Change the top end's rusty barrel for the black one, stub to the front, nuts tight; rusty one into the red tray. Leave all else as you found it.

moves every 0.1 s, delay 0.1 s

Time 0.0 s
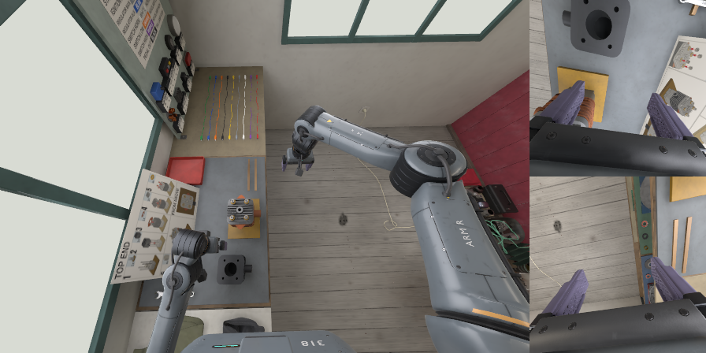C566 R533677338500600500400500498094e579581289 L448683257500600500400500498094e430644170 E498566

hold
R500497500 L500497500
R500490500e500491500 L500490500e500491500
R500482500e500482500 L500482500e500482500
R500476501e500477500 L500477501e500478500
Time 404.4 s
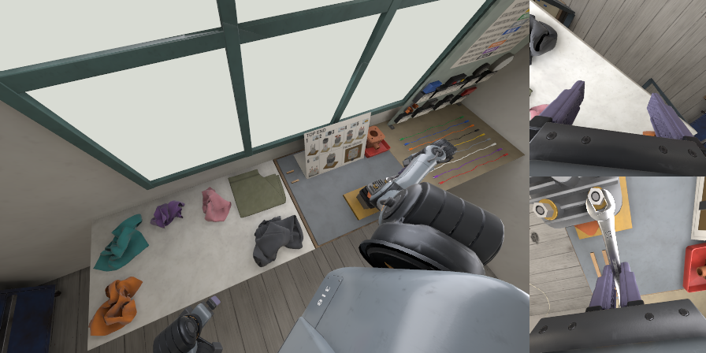C564 R675700349500600500465500594012e603636294 L451684211500600500435500424094e504645139 E450564

R506487500500501500500
R503490487500506500500
R504495472500511500500
R502499456500518500500
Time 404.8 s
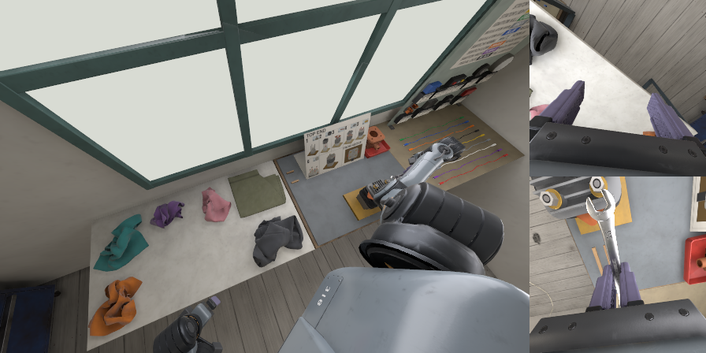C564 R678696346500600500471500596012e605634295 L451684211500600500436500424094e504645139 E450564

R498500446500524500500
R488501444499527500500
R479501450499526500500
R478502463500521501500
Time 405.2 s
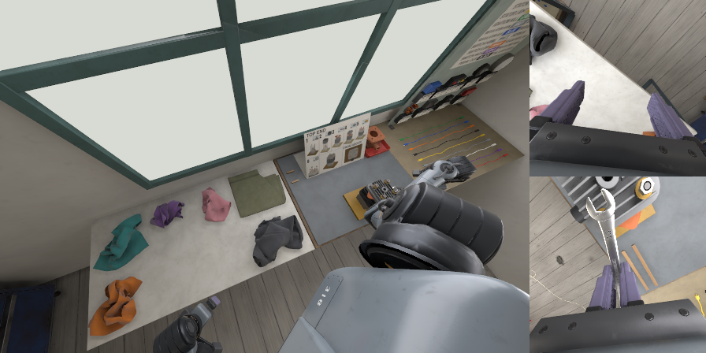C564 R675695323501600500506500600012e598643282 L451684211500600500435500424094e504645139 E450564

R483504477500514501500
R491508490499508500500
R496512497
R499509500
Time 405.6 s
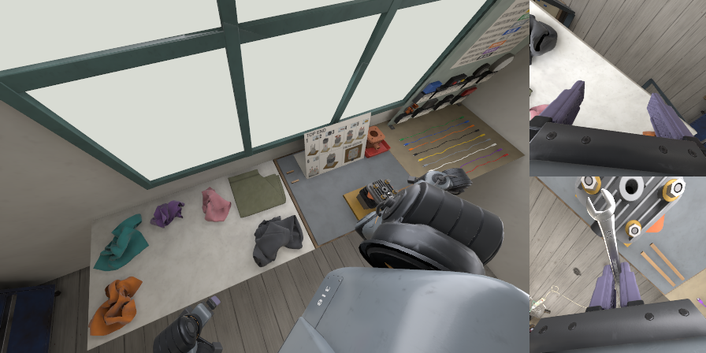C564 R669698315501600500525500597012e590648273 L451684211500600500435500424094e504645139 E450564

hold
hold
hold
R497500500
R494500500
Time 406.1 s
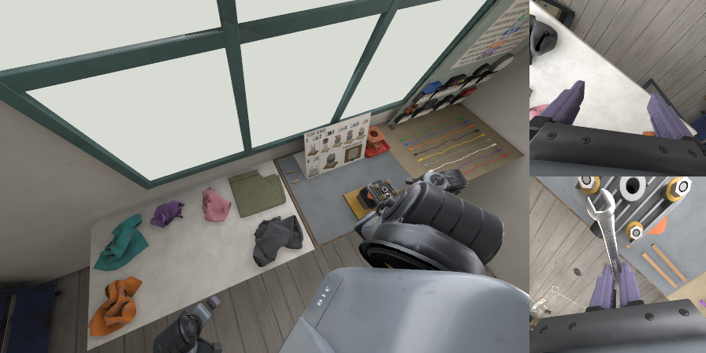C564 R669700315501600500525500597012e590648273 L451684211500600500436500424094e504645139 E450564

R493500500501500501500
R495500500
R497500499
R499499497
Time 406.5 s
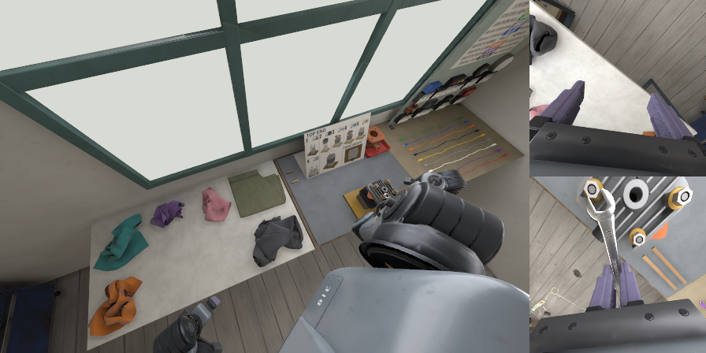C564 R666700315500600501525499597012e588649273 L451684211500600500436500424094e504645139 E450564

R499499498
R499500500499499500500
R499500502
R500500504
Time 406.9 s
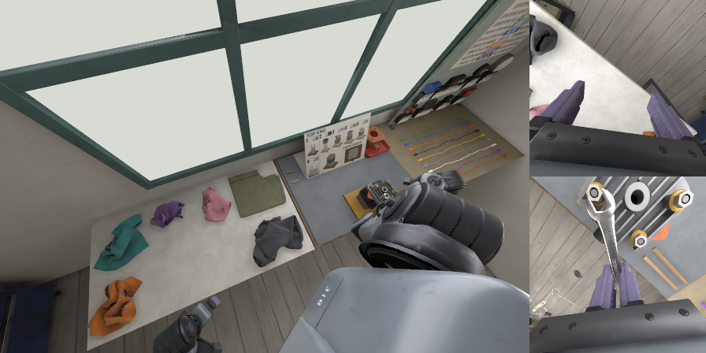C564 R666700314500600500525500597012e587649272 L451684211500600500435500424094e504645139 E450564

R499500503
R498499501
R496499500
R495500499
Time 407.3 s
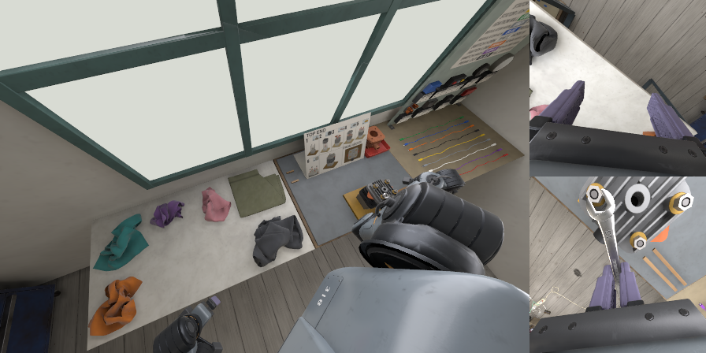C564 R665700315500600500524500597012e588649272 L451684211500600500436500424094e504645139 E450564

R496500499
R497500500
hold
hold
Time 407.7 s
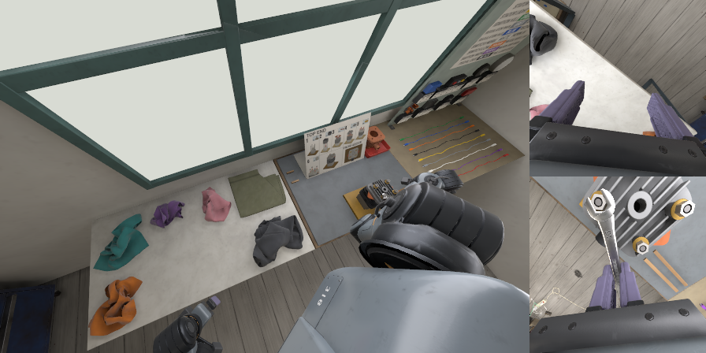C564 R664700315500600500525500597012e586649271 L451684211500600500435500424094e504645139 E450564

R497500491500512500500
R494500483500524500500
R490500479500531500500e487504486
R486500477500535501500e486504482
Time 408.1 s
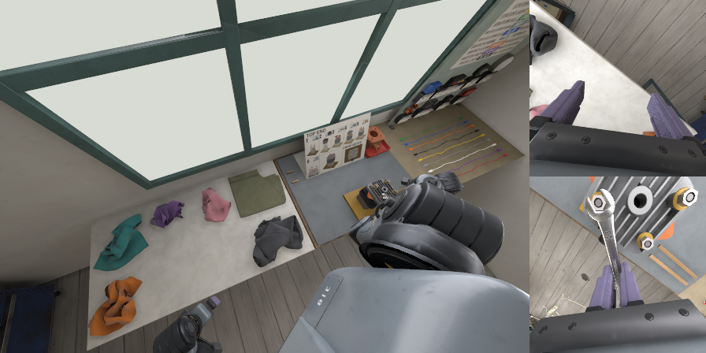C564 R663700311500600500541499591012e585650269 L451684211500600500436500424094e504645139 E450564

R481500477500537501500
R478500480499537501500
R476500483499537501500
R474500486500535501500
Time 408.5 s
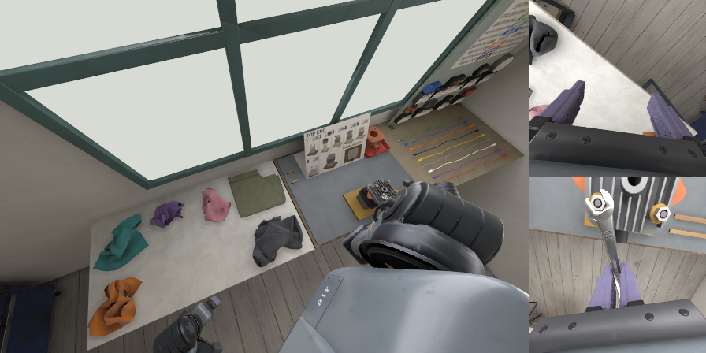C564 R656700302501600501581499559013e579652261 L451684211500600500435500424094e504645139 E450564

R474500490500533502500
R474500493500531502500
R474500496500529502500
R475500499500527502500
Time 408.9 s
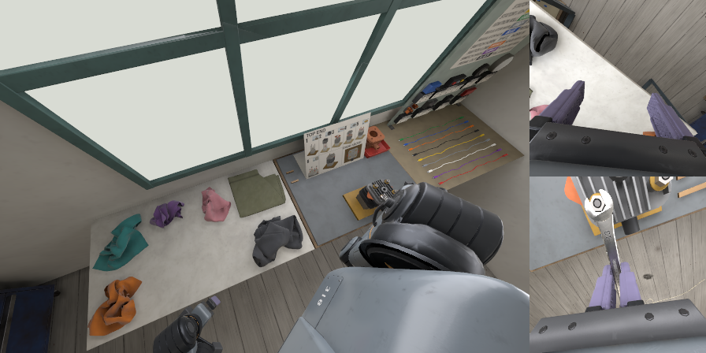C564 R647700298502600501599498516013e574652252 L451684211500600500435500424094e504645139 E450564

R477500501500524502500
R479501502500521502500
R481501503500518503500
R483501504500516503500
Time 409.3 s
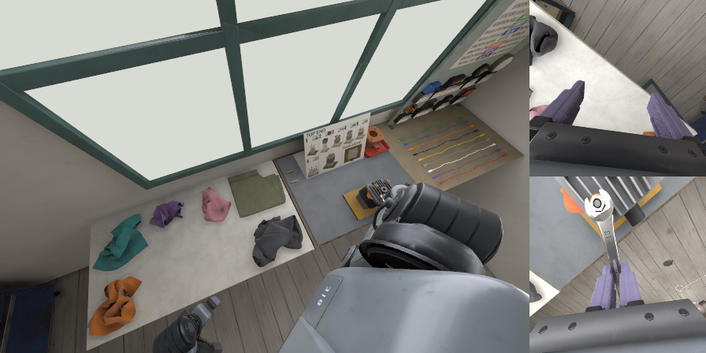C564 R639700298502600500598498483013e573651246 L451684211500600500435500424094e504645139 E450564

R485501504500513502500
R487501504501511502500
R489501504
hold
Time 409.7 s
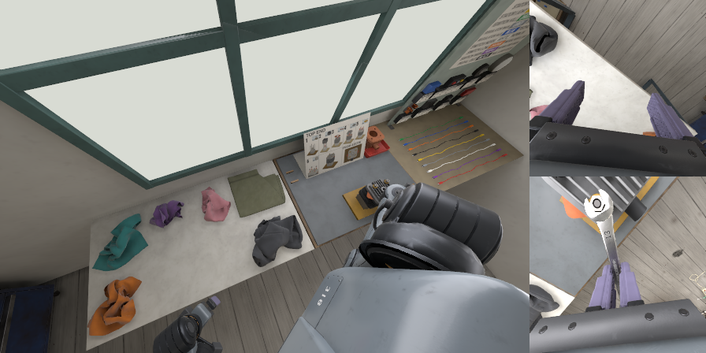C564 R636700298502600500595498467013e574650244 L451684211500600500436500424094e504645139 E450564

hold
R499501501501497502500
R505501498500491502500
R505500490500492502500
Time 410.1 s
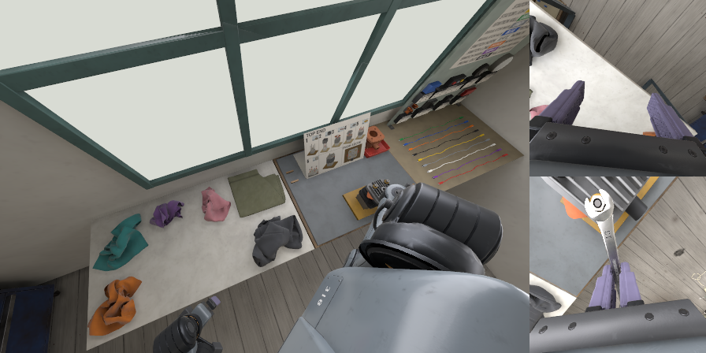C564 R636700298501600500595499468013e573650245 L451684211500600500436500424094e504645139 E450564

R503499483
R500493486
R498487496
R491489508500498499500
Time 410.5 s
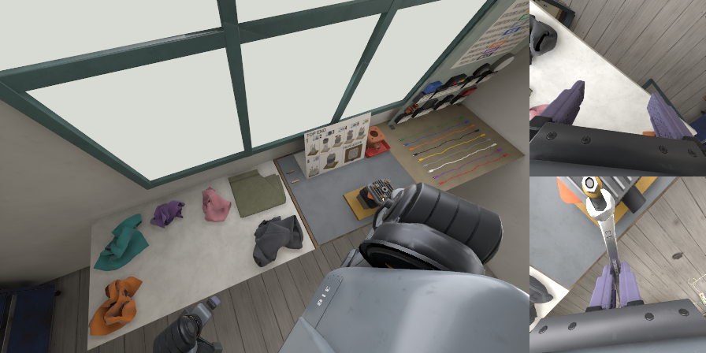C564 R637699293500600500597501475012e573650243 L451684211500600500436500424094e504645139 E450564

R480495519500495500500
R467498532500493500500
R460498539500492500500
R456500542500491500500
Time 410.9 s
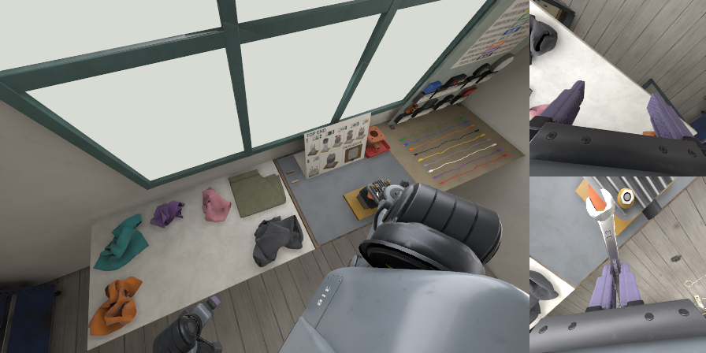C564 R629696301500600500598500481012e574649239 L451684211500600500435500424094e504645139 E450564

R454502542501490500500
R453507540501490501500
R452513538500490501500
R452520535500490500500
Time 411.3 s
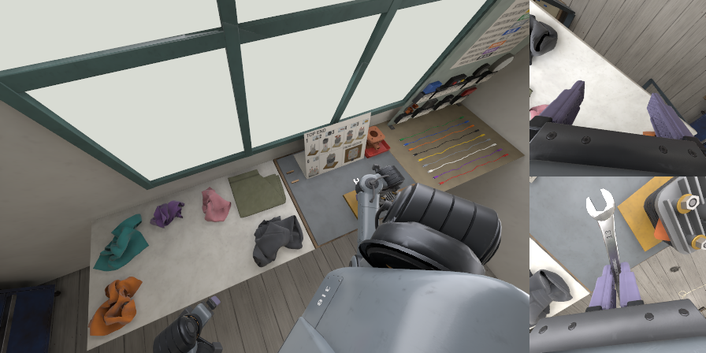C564 R609697319500600500600500496012e577649242 L451684211500600500435500424094e504645139 E450564

R453524531501490500500
R453528529501491501500
R453529529501491500500
R454529528501490500500
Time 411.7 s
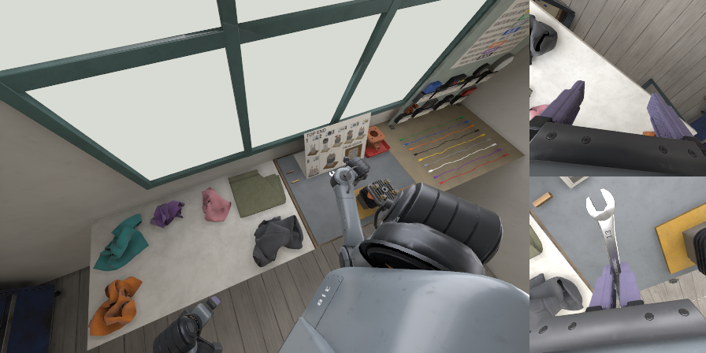C564 R588708333500600500599500510012e571652251 L451684211500600500435500424094e504645139 E450564

R454529527500490500500
R453530527500491500500
R454529528501491500500
R458529528501492500500
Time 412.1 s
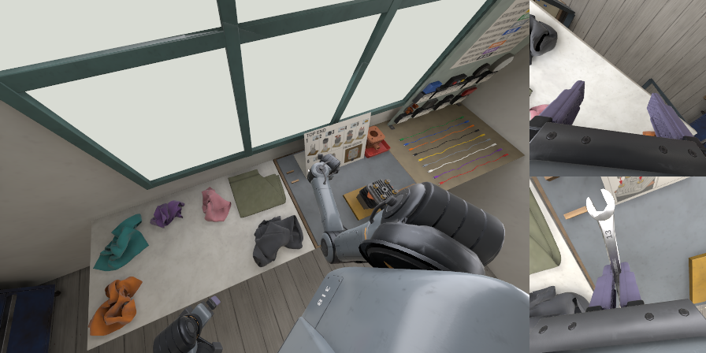C564 R568721345500600499597500525012e558653263 L451684211500600500435500424094e504645139 E450564

R465529527501494500500
R472528527501496500500
R478527526
R484525525e492490533
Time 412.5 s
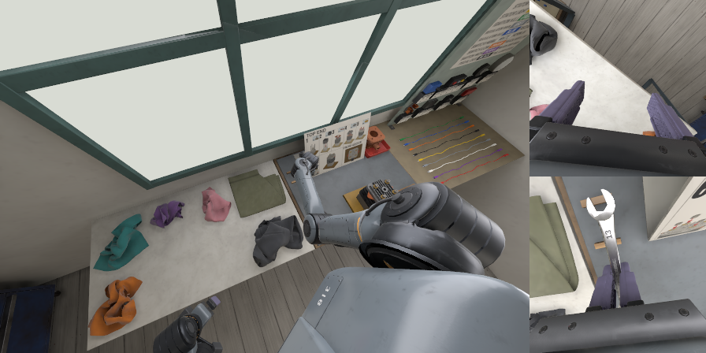C564 R552734358500600500594500534012e546650277 L451684211500600500435500424094e504645139 E450564

R488523521
R493519513
R497514506500500501500
R500512501
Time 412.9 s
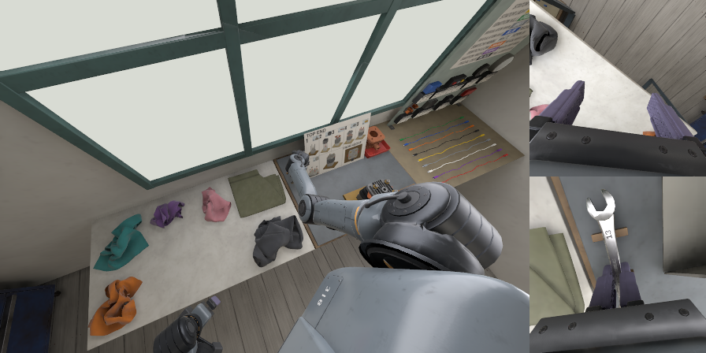C564 R546744367500600500594500534012e543645290 L451684211500600500436500424094e504645139 E450564

R501510500
R500506500
hold
hold
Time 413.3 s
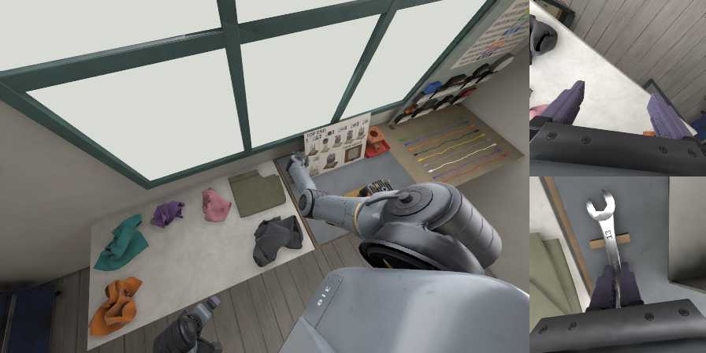C564 R546748367500600501594500534012e544644293 L451684211500600500436500424094e504645139 E450564

R500502498499500500522
hold
hold
hold
R501501499
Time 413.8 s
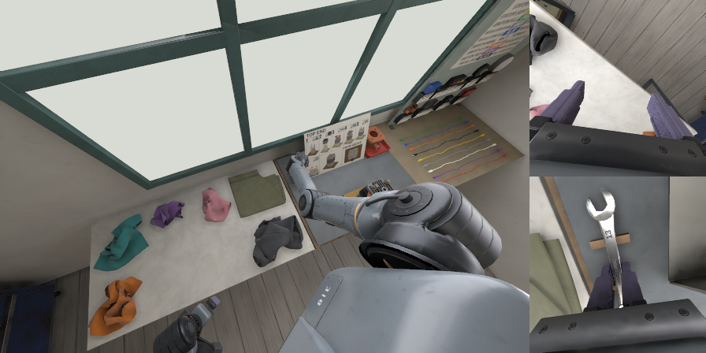C564 R546749367499600501594500534024e543644293 L451684211500600500436500424094e504645139 E450564

hold
hold
hold
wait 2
R500492499
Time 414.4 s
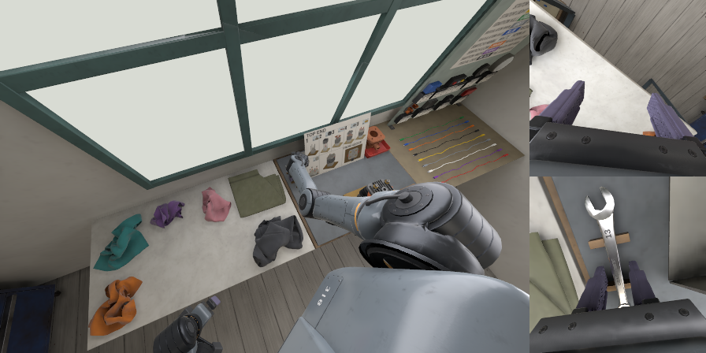C564 R546749367500600500594500534034e544644294 L451684211500600500435500424094e504645139 E450564

R500483499
R500475499
R500468498
R501461493500500499500
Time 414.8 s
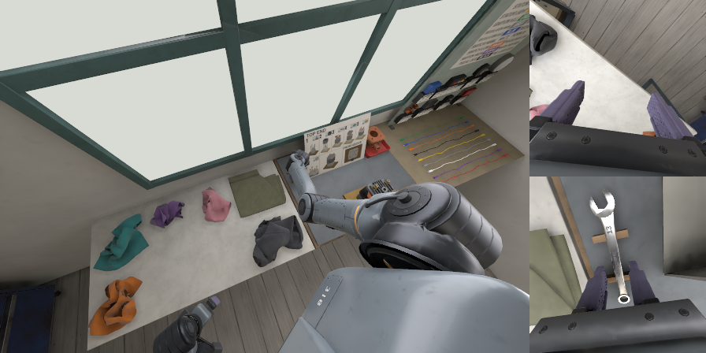C564 R546742367500600500594500534034e543646289 L451684211500600500435500424094e504645139 E450564

R501458488e515511475
R500460485
R500464486
R500474490
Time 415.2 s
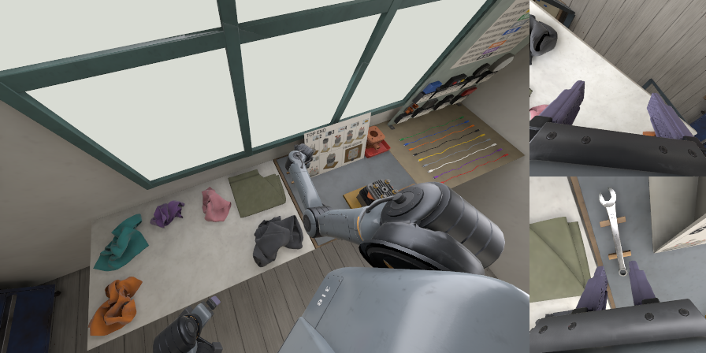C564 R546724362500600501594499534034e548650279 L451684211500600500435500424094e504645139 E450564

R500485493
R500493496
hold
hold
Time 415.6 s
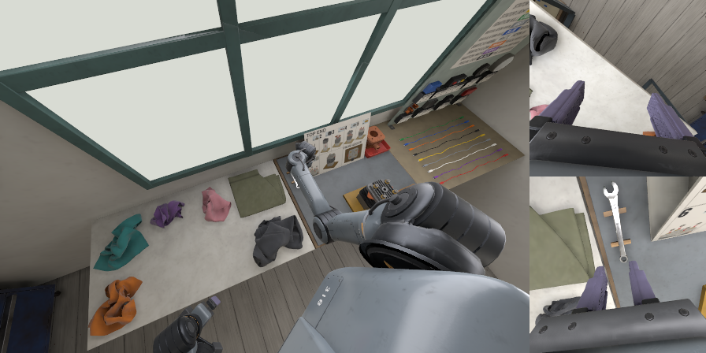C564 R546716359500600501594499534034e556651277 L451684211500600500436500424094e504645139 E450564

hold
hold
hold
hold
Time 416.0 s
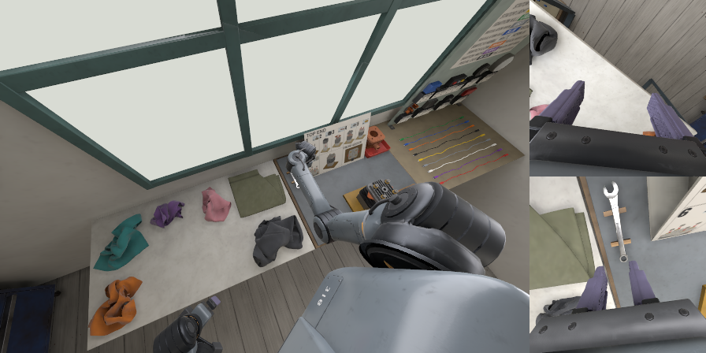C564 R546716359500600500594500534034e556651277 L451684211500600500435500424094e504645139 E450564

hold
hold
hold
hold
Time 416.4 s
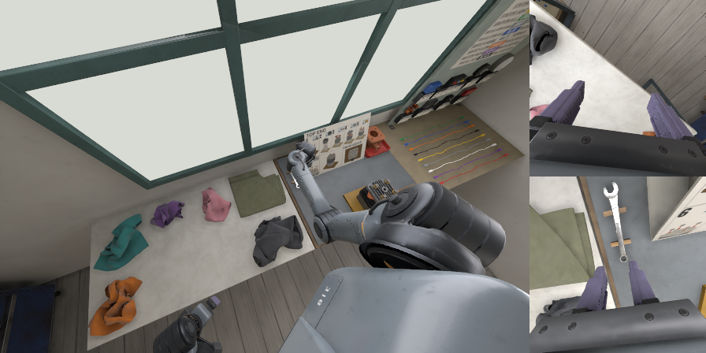C564 R546716359500600500594500534034e556651277 L451684211500600500435500424094e504645139 E450564

done
